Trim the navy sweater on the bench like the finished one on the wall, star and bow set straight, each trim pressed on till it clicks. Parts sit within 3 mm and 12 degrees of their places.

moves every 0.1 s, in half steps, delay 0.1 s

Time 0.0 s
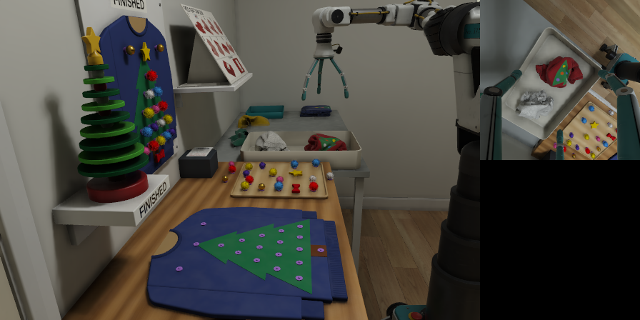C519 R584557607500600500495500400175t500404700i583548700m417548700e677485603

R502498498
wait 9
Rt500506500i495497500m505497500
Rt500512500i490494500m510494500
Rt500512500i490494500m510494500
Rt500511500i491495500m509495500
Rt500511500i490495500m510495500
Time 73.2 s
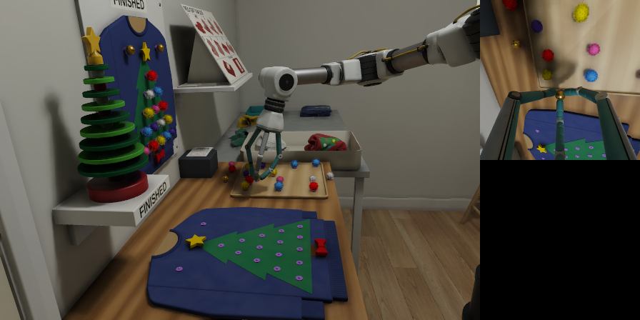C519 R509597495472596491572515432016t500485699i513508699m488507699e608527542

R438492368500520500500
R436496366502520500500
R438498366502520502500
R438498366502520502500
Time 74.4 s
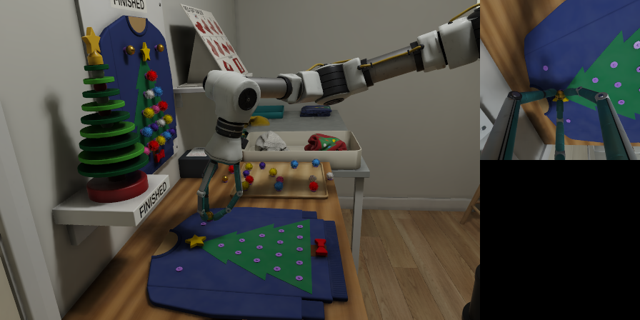C519 R477596432471596501545514412016t500485699i513508699m488507699e563531492

R443502376500518502500
R452508393502516502500t500507498i490493496m511495496
R463514418502512502500t500508497i488492495m512494495
R475522444500508502500t500507498i490493496m511495496
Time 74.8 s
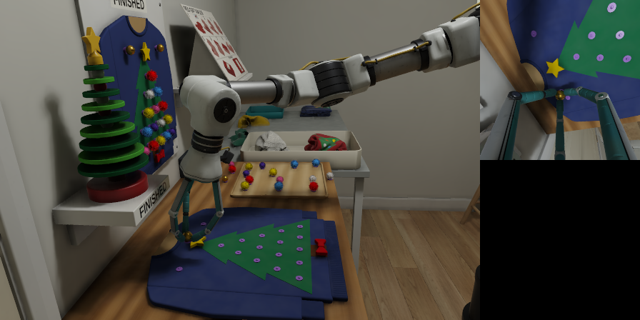C519 R467597412472596504536515408016t500485699i513507699m488507699e555527468

R488522467t500506499i491495497m509495497
hold
hold
Rt500507498
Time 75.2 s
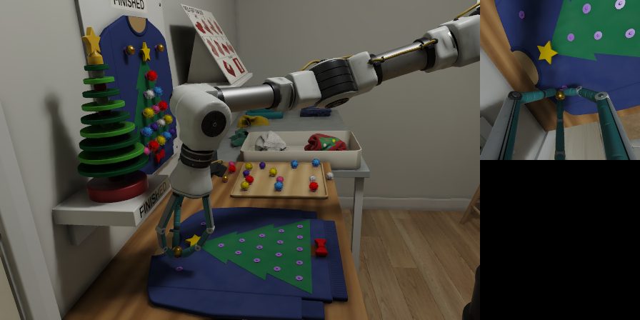C519 R463600405472596505532515407016t500485699i513507699m488507699e555526457

hold
hold
R502516496
R502530494
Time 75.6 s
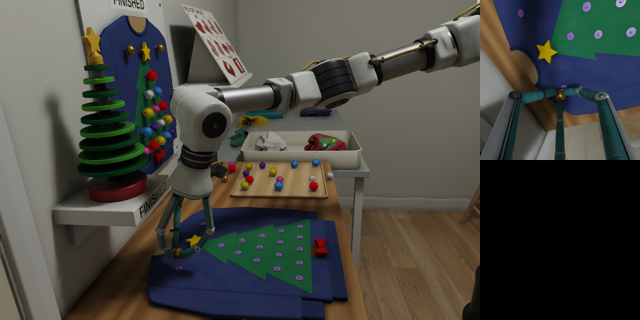C519 R463600405471596505532515407016t500485699i513507699m488507699e555526457

R504536494
R504528496
R502518498
R502510500500502500500t500505499i493496498m507496498
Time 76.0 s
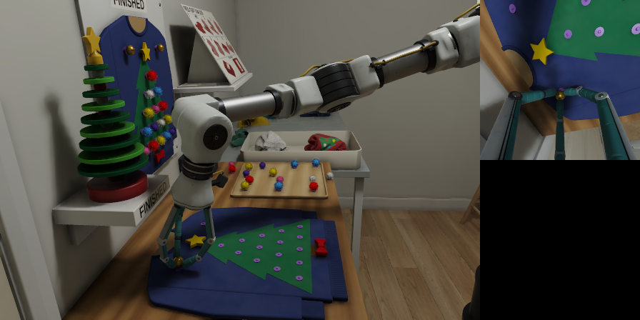C519 R464606404471596505532515407016t500485699i513507699m488507699e555528456

R502506498t500502499i498499499m502499499
Rt500499500i501500500m499500500
Rt500499500i501501500m499501500
Rt500498500i502501500m498501500
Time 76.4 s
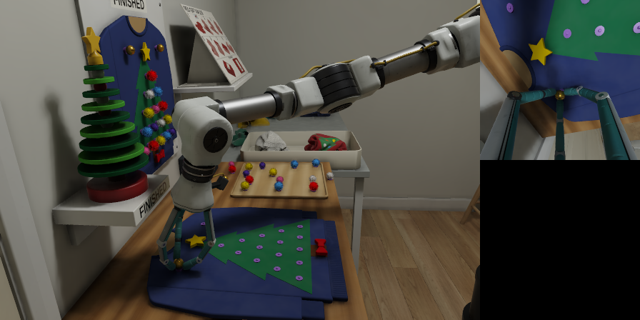C519 R463607404471596505532515406018t500484699i514508699m487507699e555529455

Rt500498500i502501500m498501500
Rt500495500i505503500m495503500
hold
Rt500497500m496502500
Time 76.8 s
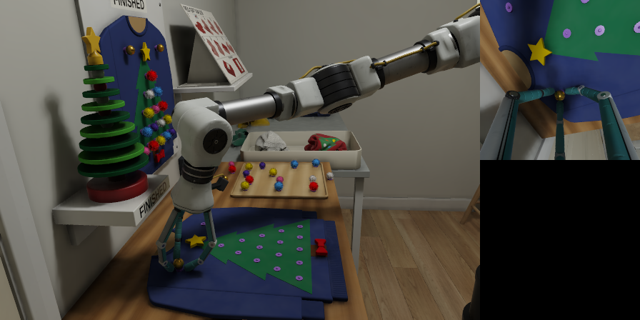C519 R463607404471596505532515406028t500479700i518510699m483510699e555529455

hold
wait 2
R504478500
R504460500t500503500i498499500m502499500
R504460500t500505500i496498500m504498500
